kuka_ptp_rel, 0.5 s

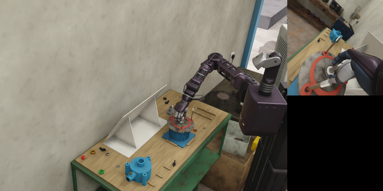R joints 103 67 -118 128 72 -38 23, 419 -148 145, -2 5 -100, 71 71 2, 32, tips 12 17 104, 20 61 105, 6 60 105, -9 36 49, -19 35 45. Torso joints 740. Base. Camera 641 1308 1238, 0 -84 -54, -100 -3 5

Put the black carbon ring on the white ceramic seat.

PTP_REL {A1 6.09, A2 1.90, A3 3.43, A4 1.47, A5 8.83, A6 -6.01, A7 -2.55}
GRIP(32.5)
SET_middle({middle_x 0.0, middle_y -1.1, middle_z 0.0})
SET_ring({ring_x 0.1, ring_y -0.5, ring_z 2.3})
SET_little({little_x 0.4, little_y -0.6, little_z 1.5})
